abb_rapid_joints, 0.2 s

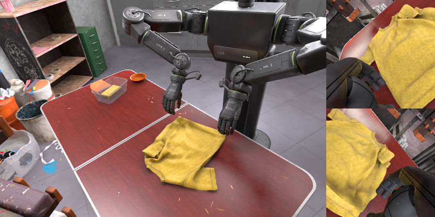R joints 108 44 -131 139 36 -69 109, 412 -133 68, 0 0 -100, 100 4 0, 34, tips 13 16 105, 17 63 105, 4 63 105, -10 63 102, -23 65 92. L joints 108 30 -131 136 40 -71 120, 409 89 60, 0 0 -100, -100 2 0, 34, tips 13 -16 104, 17 -63 106, 4 -62 105, -11 -63 102, -23 -65 92. Torso joints 572. Base. Camera 987 290 619, -60 -52 -60, -59 80 -10
T_ROB_R: MoveAbsJ [108.1,43.6,-130.6,139.1,36.4,-68.8,109.1], vmax, fine, tool0;
T_ROB_R: g_MoveTo 34.3;
T_ROB_R: Set_thumb [12.5,16.2,104.8];
T_ROB_R: Set_index [17.4,62.9,105.3];
T_ROB_R: Set_middle [3.6,63.2,105.4];
T_ROB_R: Set_ring [-10.4,63.0,101.9];
T_ROB_R: Set_little [-23.5,64.5,91.7];
T_ROB_L: MoveAbsJ [108.4,30.0,-130.9,136.0,39.6,-71.0,120.0], vmax, fine, tool0;
T_ROB_L: g_MoveTo 33.9;
T_ROB_L: Set_thumb [12.8,-16.2,104.5];
T_ROB_L: Set_index [17.3,-63.0,105.6];
T_ROB_L: Set_middle [3.6,-62.4,105.3];
T_ROB_L: Set_ring [-10.5,-63.1,101.9];
T_ROB_L: Set_little [-23.3,-64.7,91.7];
Set_torso [571.8];
Set_base [0.0,0.0,0.0];

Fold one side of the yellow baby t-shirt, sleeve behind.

T_ROB_R: MoveAbsJ [112.4,51.9,-130.1,138.1,41.0,-62.1,95.4], vmax, fine, tool0;
T_ROB_R: g_MoveTo 34.6;
T_ROB_R: Set_thumb [12.6,15.4,104.5];
T_ROB_R: Set_index [17.4,63.0,105.3];
T_ROB_R: Set_middle [3.6,62.4,105.2];
T_ROB_R: Set_ring [-10.5,63.1,102.3];
T_ROB_R: Set_little [-23.4,64.6,91.7];
T_ROB_L: MoveAbsJ [114.2,34.5,-132.1,136.6,42.5,-65.6,113.2], vmax, fine, tool0;
T_ROB_L: Set_thumb [12.7,-15.8,104.6];
T_ROB_L: Set_index [17.5,-63.7,105.1];
T_ROB_L: Set_middle [3.6,-62.8,105.4];
T_ROB_L: Set_ring [-10.5,-63.4,101.8];
T_ROB_L: Set_little [-23.4,-64.4,91.8];
